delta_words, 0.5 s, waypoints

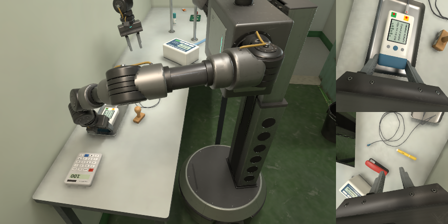R -187 537 1103, 16 98 -11, -94 12 -31, 40. L -319 727 719, 8 88 47, 99 0 -16, 70. Base. Camera 750, -3 67 74, 100 4 0

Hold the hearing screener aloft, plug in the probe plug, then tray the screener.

R right 0 L down 1 tipaway 0 open 18 B500500500
